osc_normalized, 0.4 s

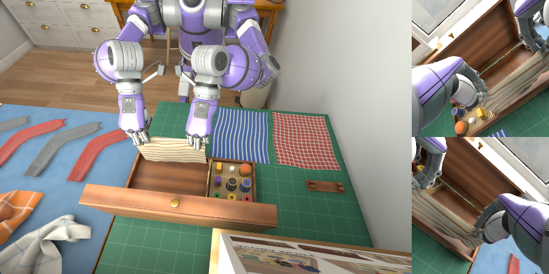R 666 -69 921, -3 0 -100, 99 11 -3, 0, tips 15 44 123, 23 58 125, 6 56 124, -10 43 56. L 664 87 922, -3 1 -100, -99 10 3, 0, tips 16 -43 122, 24 -55 124, 6 -54 123, -10 -43 56. Base. Camera 978 147 1379, -58 -7 -81, -11 99 0

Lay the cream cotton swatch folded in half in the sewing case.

[-0.016, -0.004, -0.105, 0.000, 0.000, 0.000, 1.00, 0.000, 0.000, 0.000, 0.000, 0.000, 0.000, 0.000, 0.000, 0.000, 0.000, 0.000, 0.000, -0.005, 0.000, -0.082, 0.000, 0.000, 0.000, 1.00, 0.000, 0.000, 0.000, 0.000, 0.000, 0.000, 0.000, 0.000, 0.000, 0.000, 0.000, 0.000, 0.000, 0.000, 0.000]
